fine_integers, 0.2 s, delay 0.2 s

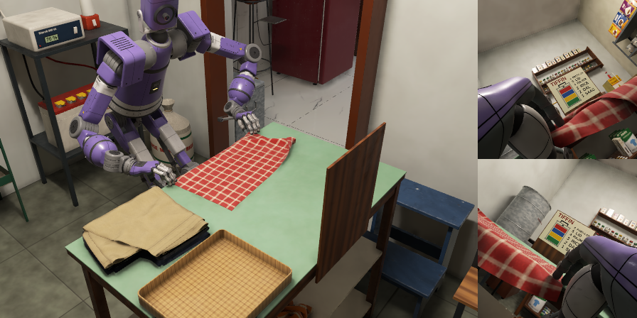R 477 -333 789, 67 24 -70, 66 24 71, 51, tips 15 14 124, 21 80 125, 4 80 126, -12 80 122. L 482 133 794, 77 -35 -53, -48 23 -85, 30, tips 15 -23 124, 21 -68 126, 4 -68 126, -12 -68 121. Base. Camera 1577 -1178 1766, -56 63 -54, 75 66 -2
47736,-33332,78915,14614,20861,8750,5063,1475,1400,12426,2144,7951,12529,407,7975,12575,-1247,7986,12159,48250,13333,79357,-12705,19906,-10992,3007,1534,-2316,12447,2071,-6836,12613,410,-6810,12567,-1239,-6830,12134,0,0,0

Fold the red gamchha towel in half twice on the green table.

47728,-33321,78600,14648,20923,8684,4800,1494,1387,12427,2108,7600,12536,408,7832,12589,-1244,8002,12161,47881,13368,79527,-12717,19936,-10957,1791,1539,-3082,12450,2074,-6476,12508,406,-6035,12562,-1239,-6184,12135,17,1,1
